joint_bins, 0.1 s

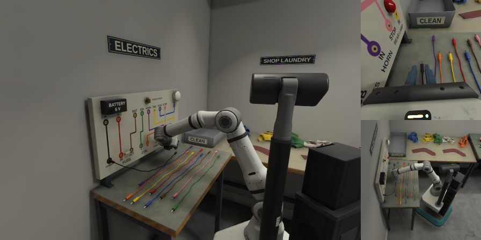R joints -39 23 92 -56 69 105, 610 221 57, 57 -53 -63, -68 -73 -1, 20. Torso joints 231. Base. Camera -420 597 492, 90 -37 -23, -38 -93 0

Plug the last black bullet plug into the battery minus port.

131 129 131 126 124 130 47 128 128 128 128
